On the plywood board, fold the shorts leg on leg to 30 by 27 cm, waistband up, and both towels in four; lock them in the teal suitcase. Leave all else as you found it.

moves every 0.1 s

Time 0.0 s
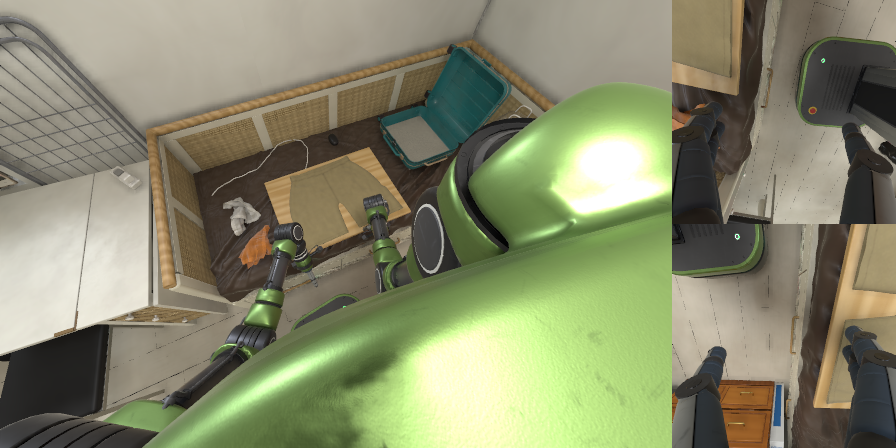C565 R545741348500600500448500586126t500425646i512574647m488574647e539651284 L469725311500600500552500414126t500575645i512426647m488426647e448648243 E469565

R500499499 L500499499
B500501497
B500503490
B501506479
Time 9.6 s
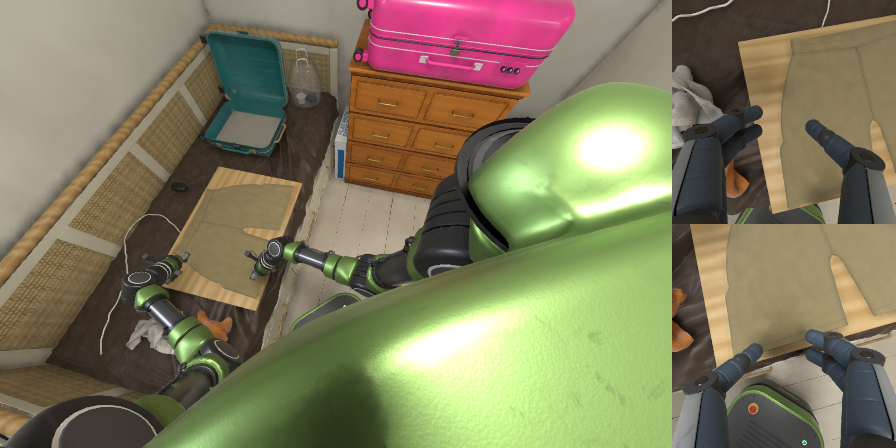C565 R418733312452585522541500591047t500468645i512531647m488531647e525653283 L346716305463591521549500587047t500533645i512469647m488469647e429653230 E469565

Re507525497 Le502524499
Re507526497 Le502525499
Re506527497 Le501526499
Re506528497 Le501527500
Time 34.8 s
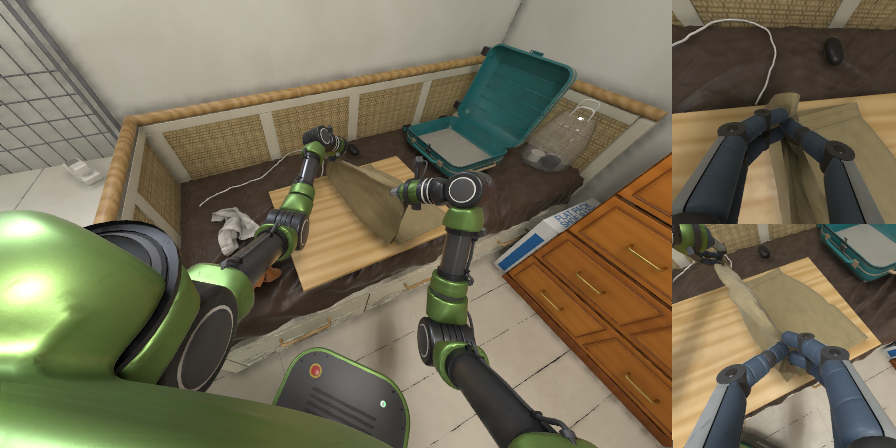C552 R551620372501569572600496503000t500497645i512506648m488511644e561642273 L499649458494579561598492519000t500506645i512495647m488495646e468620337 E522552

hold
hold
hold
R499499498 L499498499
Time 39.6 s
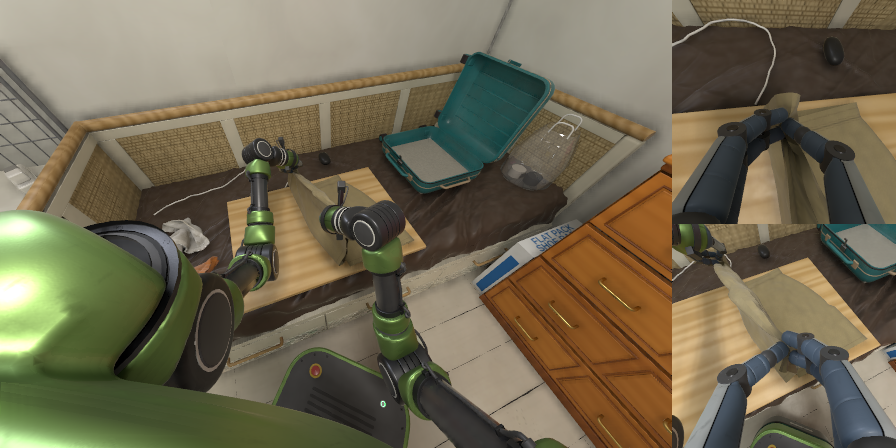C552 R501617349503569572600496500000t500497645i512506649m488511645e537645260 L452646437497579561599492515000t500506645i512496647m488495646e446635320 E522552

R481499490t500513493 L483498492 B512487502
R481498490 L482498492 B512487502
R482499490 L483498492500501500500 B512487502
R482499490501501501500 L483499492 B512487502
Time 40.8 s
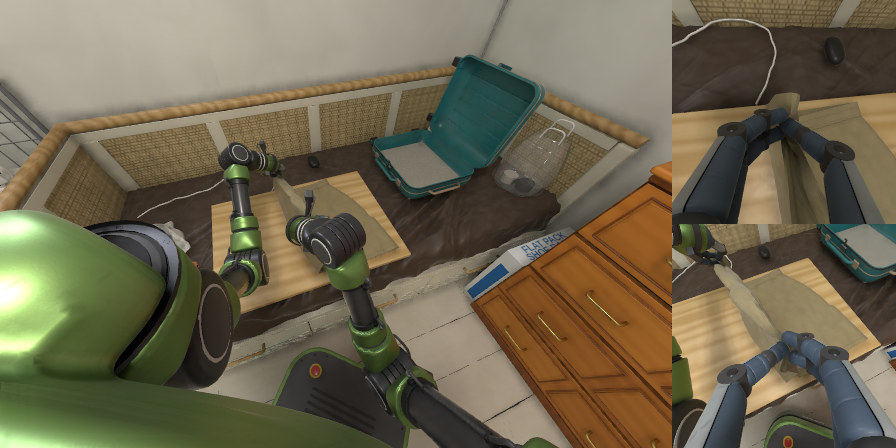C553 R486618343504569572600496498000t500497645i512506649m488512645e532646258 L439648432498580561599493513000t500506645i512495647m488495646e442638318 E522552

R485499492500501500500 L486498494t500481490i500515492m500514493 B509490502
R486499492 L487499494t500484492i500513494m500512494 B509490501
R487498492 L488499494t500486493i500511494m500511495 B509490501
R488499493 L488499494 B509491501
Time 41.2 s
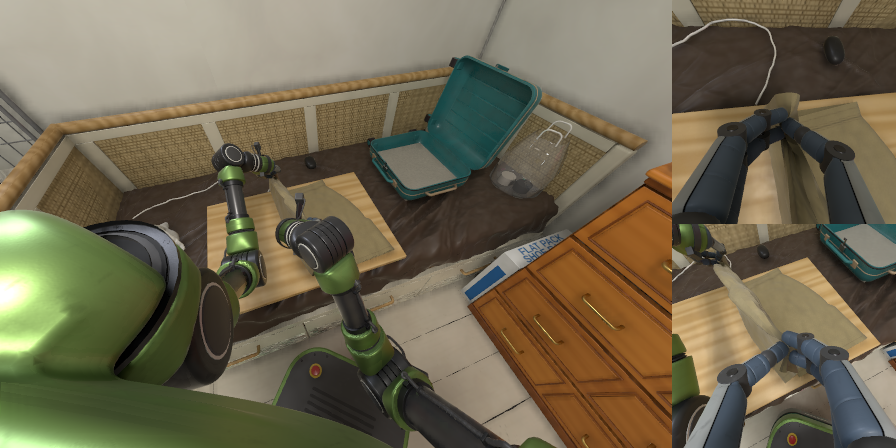C552 R482618342505569572600496497000t500497645i512506649m488512645e529646258 L435648431498580561599493513000t500506645i512495647m488495646e440639318 E522552

R488499493 L488499494 B508492502
R488499493 L488499495i500512495 B507492502
R488499494 L490499495t500484492i500513494m500512494 B507493501
R490499494t500515491i500482491m500494497 L491498495501501500500t500486493i500511495m500511495 B507493501
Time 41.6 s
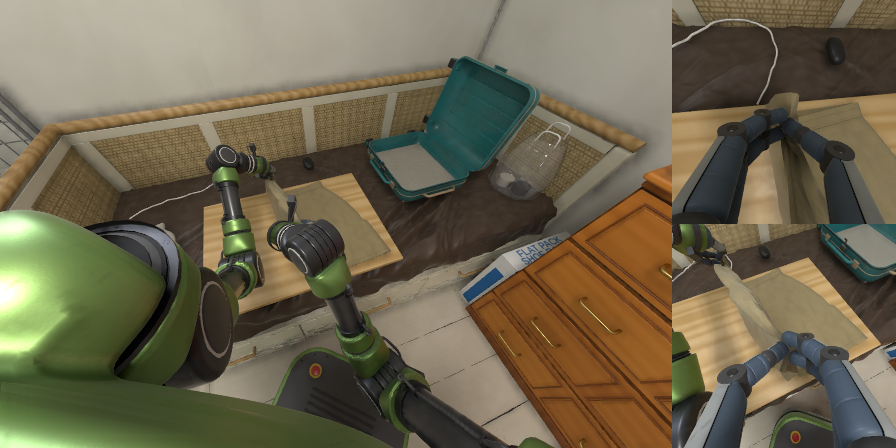C552 R476618341505569572600496498000t500497645i512506649m488512645e527645258 L429647429497580561599493514000t500506645i512495647m488495646e437638317 E522552

R491499495t500518490i500479490m500491497 L491499496t500484492i500513494m500512494 B506494501
R491499495t500515491i500482491m500494497 L491500496t500483491i500514493m500514494 B506494501
R491498494t500513493i500483492m500495498 L492498496t500486493i500511494m500511495 B505494501
R492499495 L493499496500500500500i500512494 B505494501
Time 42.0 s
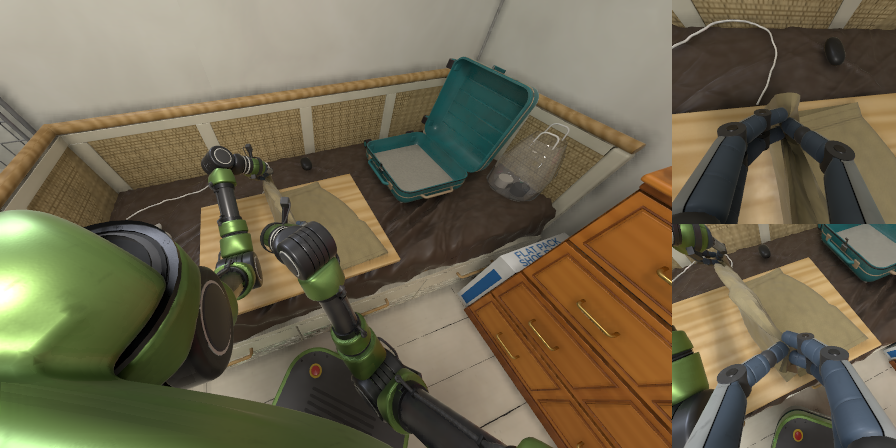C552 R473618337506570572600496496000t500497645i512506649m488512645e524645255 L428648426499579561599493512000t500506645i512495647m488495647e436639315 E522552

R494499495 L494499497t500484492i500513494m500512494 B504495500
R494499496t500515492i500482492m500494498 L494498497t500486493i500511495m500511495 B504496500
R494499496t500514493i500483492m500495498 L494499497 B504497501
R495499496 L495499497i500512495 B503497501
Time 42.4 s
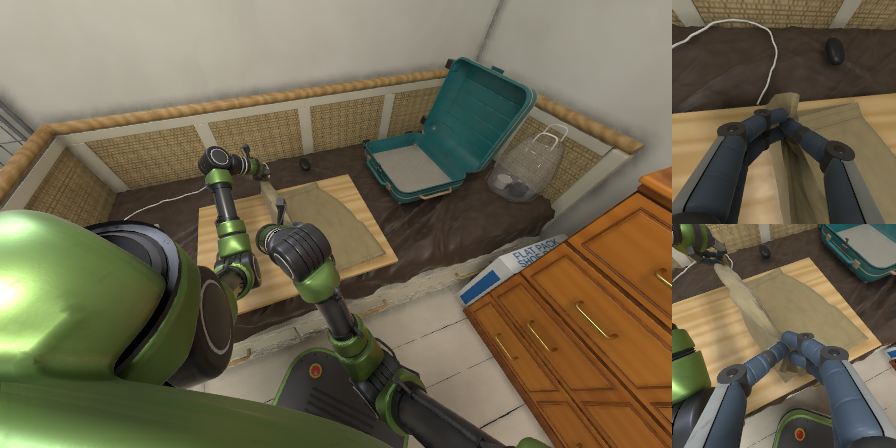C553 R473620335505569572600496497000t500497645i512506649m488512645e525647254 L427649424498579561599493512000t500506645i512495647m488495646e437641314 E522552

R496499497500501500500t500516491i500481491m500493497 L497499498 B502497500
R498499497t500514493i500483492m500495498 L498499498 B502498500
R498498497t500515491i500482491m500494497 B502499500
Rt500517490i500480490m500492497 L498499499
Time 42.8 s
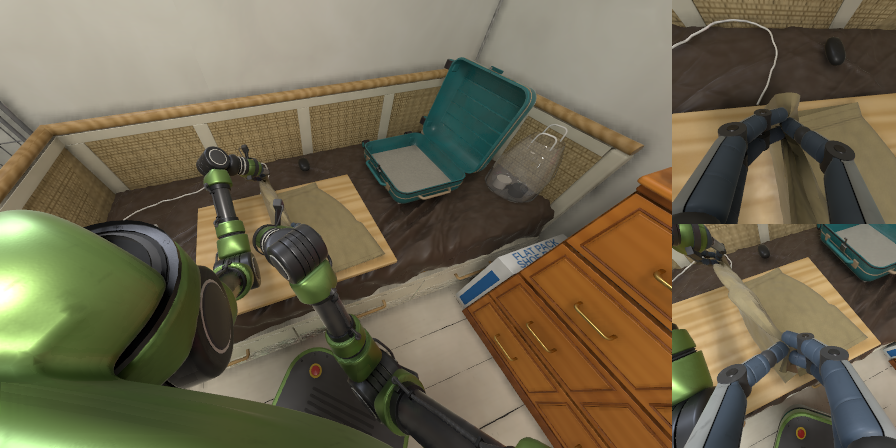C553 R472620335506570572600496496000t500497645i512506649m488512645e524647253 L426650424498579561599493512000t500506645i512495647m488495646e436641313 E522552

Rt500514493i500483492m500495498 B500499500
Rt500515492i500482491m500494498
Rt500518490i500479490m500491497
Rt500520489i500478489m500490496
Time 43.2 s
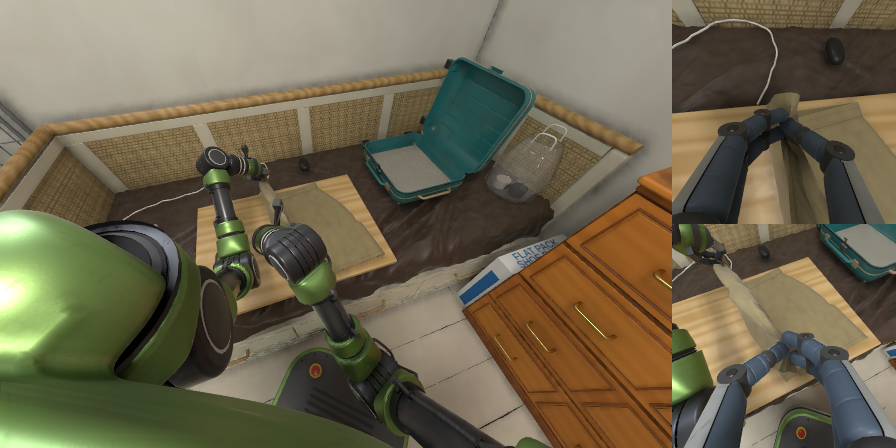C553 R472620335506570572600496496000t500497645i512506649m488512645e524646253 L426649424498579561599493512000t500506645i512495647m488495646e436641313 E522552

Rt500514493i500483492m500495498
hold
Rt500517491i500481491m500493497
Rt500520489i500478489m500490496
Rt500517491i500481491m500493497
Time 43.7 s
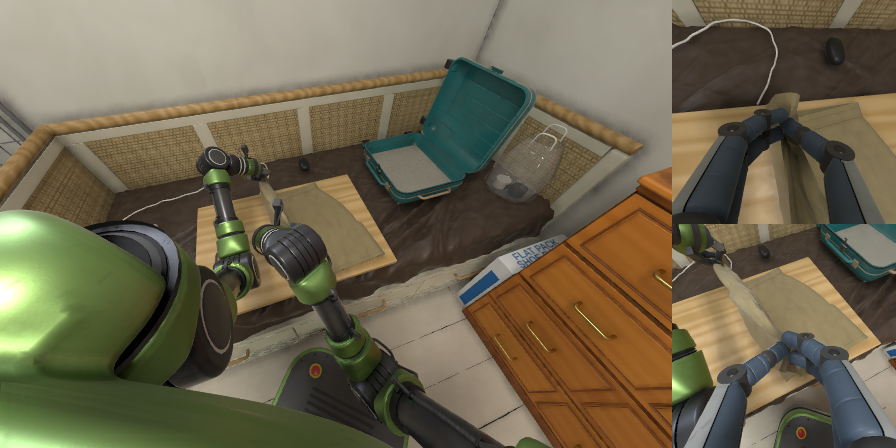C553 R472620335506570572600496496000t500497645i512506649m488511645e524646253 L426649424498579561599493512000t500506645i512495647m488495646e436641313 E522552

Rt500514493i500483492m500495498
Rt500517491i500480491m500493497
Rt500520489i500478489m500490496
Rt500521487i500477488m500489495
Rt500515491i500482491m500494497
Rt500514493i500483492m500495498
R503500500 L502499500
R510501503499499501500 L508499502499498501500
R519503506498498501500 L515499505498497501500
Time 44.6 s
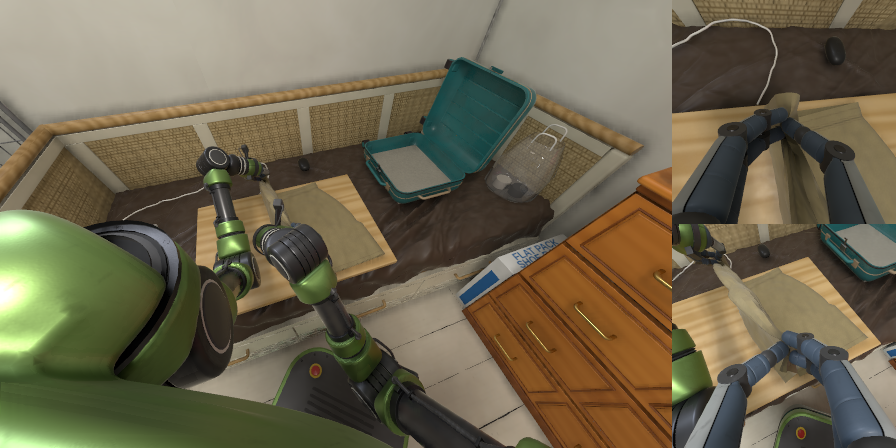C553 R472621335506570571600496496000t500497645i512506649m488512645e525647253 L426650424498580561599493512000t500506645i512495647m488495646e436641313 E522552

R527504509497498502500 L521499507496495501500
R531506510496497502500 L524500509496494501500
R534508512496497502500 L526501510495494502500
R536510513495496503500 L527502510495494502500
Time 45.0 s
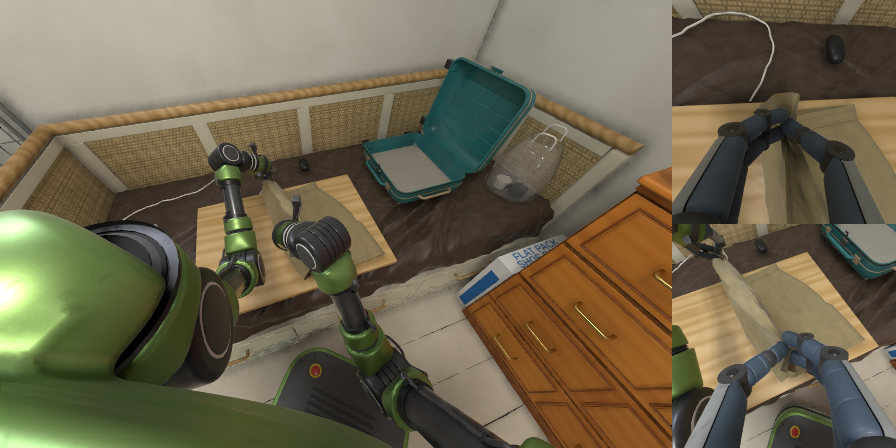C553 R481623338502573569600498499000t500497645i512506649m488512645e530648255 L433650427494582557598495518000t500506645i512495647m488495646e440640316 E522552

R538512513495496503500 L529503511494493503500
R540514514495496503500 L530504511494492502500
R541516514495496503500 L531505511494492503500
R541518515494496503500 L531506511494492502500
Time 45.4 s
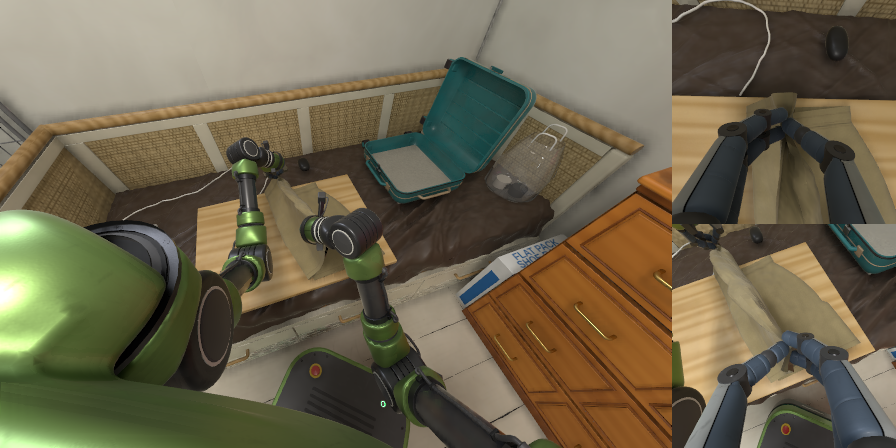C552 R494625346496576564600501505000t500497645i512506649m488512645e540647260 L442650432486586550596499528000t500506645i512495647m488495646e446636322 E522552

R541520515494495504500 L531507512493491503500
R541522515493495504500 L531508512493491503500
R540524515493496504500 L530508511494491503500
R539525514492496504500 L529509510496492503500
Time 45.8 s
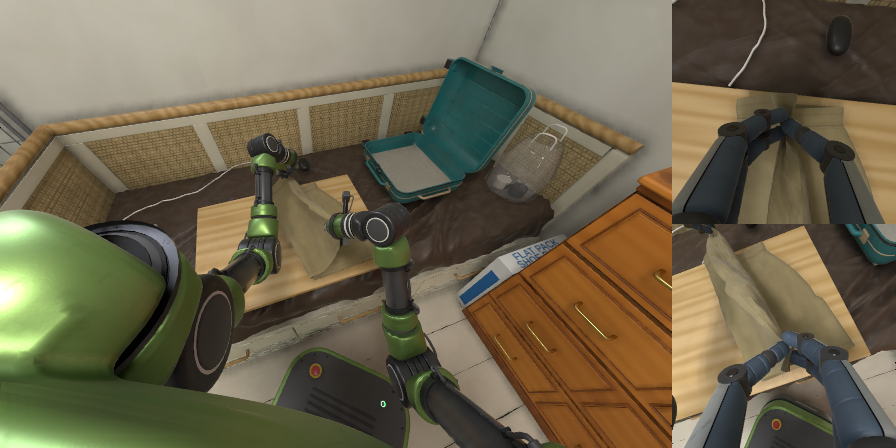C552 R506632351489581558599506510000t500497645i512506649m488512645e547648261 L451653436479589541593505537000t500506645i512495647m488495646e452633326 E522552

R538527513490497504500 L527511510497493503500
R536528513489497505500 L526512510499493503500
R535530513488498505500 L525514509500494503500
R532532513488498505500 L523515508500494502500
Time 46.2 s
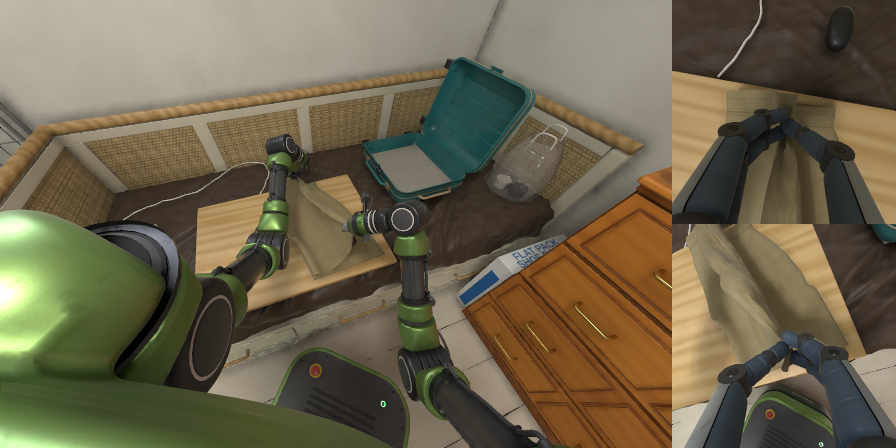C552 R516640355484585549599511512000t500497645i512506649m488512645e554648263 L458656439474589537590508543000t500506645i512495647m488495646e457630329 E522552

R531533512488498505500 L521516507500494502500
R528534511488498505500 L520516507500494502500
R526534510489498505500t500513493 L518517506501495503500
R524533508490499504500 L517517505501495503500
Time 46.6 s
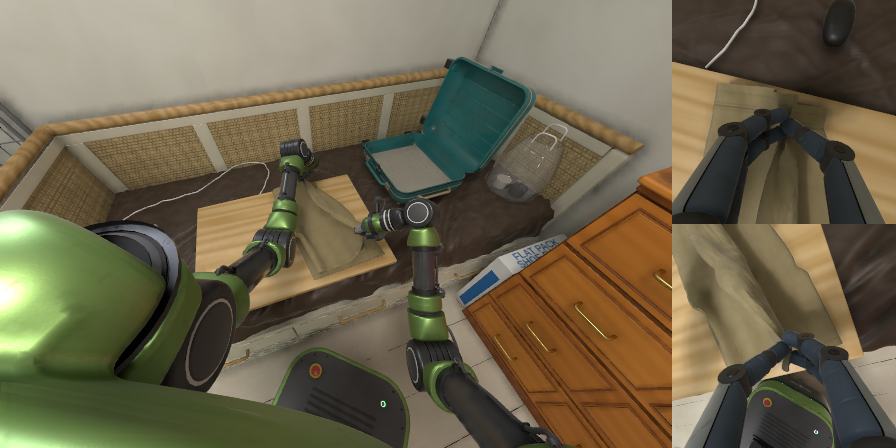C552 R527653359477591535597519512000t500497645i512507649m488512645e558647266 L466662442469588535586511550000t500506645i512495647m488495646e461629330 E522552

R521532507491499504500 L515516504501496502500
R519530507491499504500 L513515504500496502500
R516527506492499504500 L511513504500496502500
R514523505493499503500 L509511503
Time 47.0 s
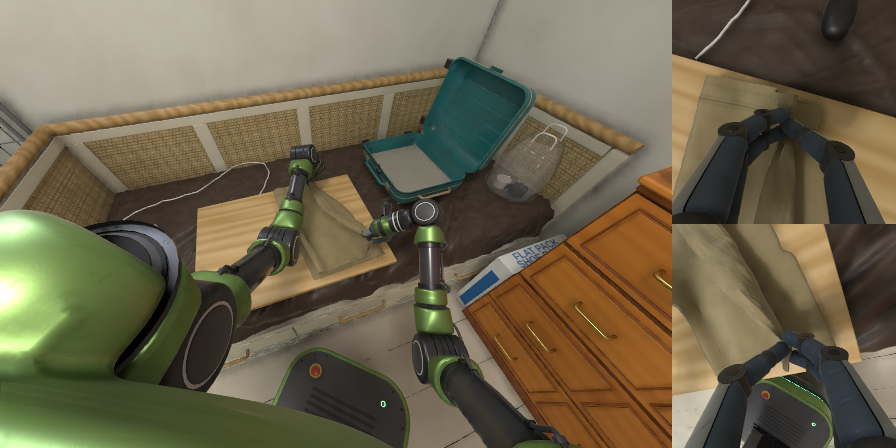C552 R533663362473593526596525511000t500497645i512507649m488512645e561645268 L470668444465588533583513554000t500506645i512495647m488495646e464628331 E522552

R509515502
L503503499
L501500499
hold
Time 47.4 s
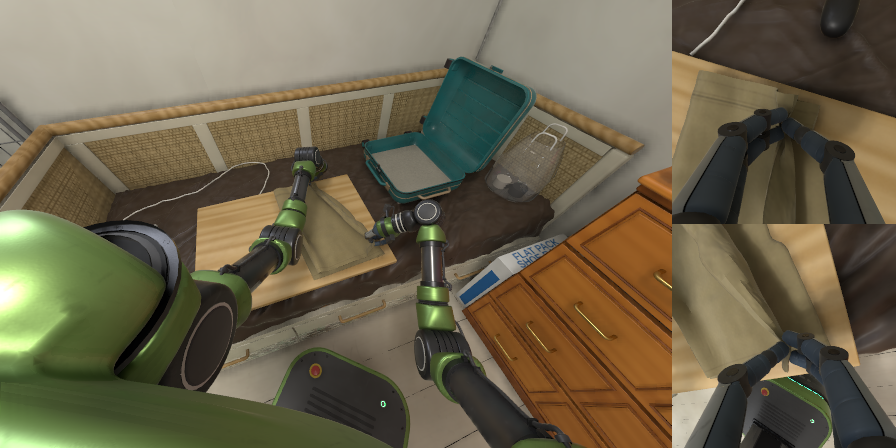C552 R535667362471593522596527511000t500497645i512507649m488512645e562645269 L471670444464587533582514555000t500506645i512495647m488495646e465627331 E522552

hold
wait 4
R502504500499500500500 L502502500500499501500
R504509501 L504505501500498501500
R507515503498500500500 L506509503500497502500
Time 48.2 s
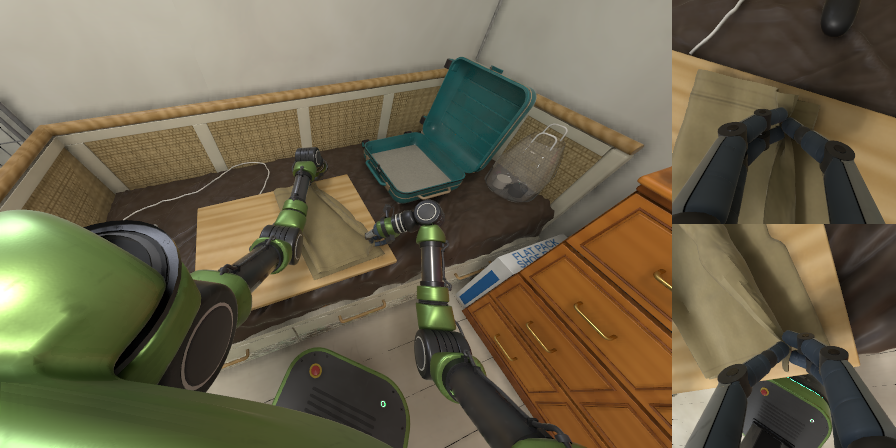C552 R535668362471593521596527511000t500497645i512507649m488512645e562644270 L471671445463587533582514555000t500506645i512495647m488495646e466627331 E522552

R508518503497499501500 L507510504501497503500
R509520503496499501500 L508511504501497503500
R509520503 L508511504501497503500
R509519502497500500500 L507511503501497503500
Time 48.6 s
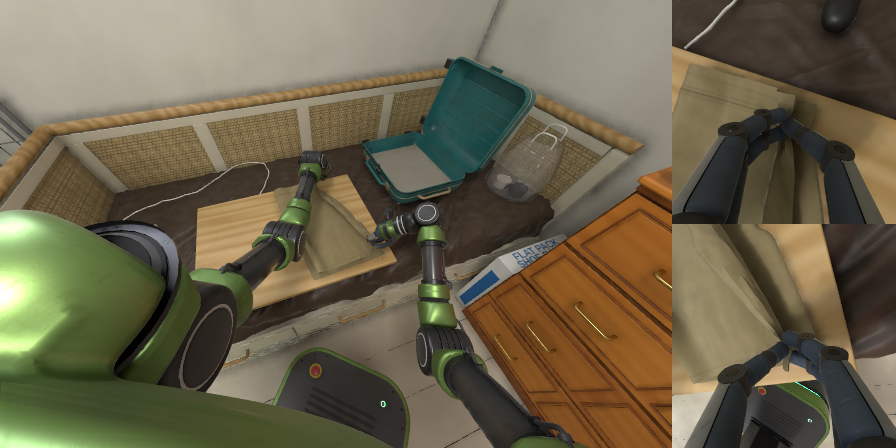C552 R538674364470594518595528511000t500497645i512507649m488512645e563643271 L474675446459586531580516558000t500506645i512495647m488495646e468625333 E522552

R507516502497500500500 L505510503501497503500
R505510501 L504506502
hold
hold
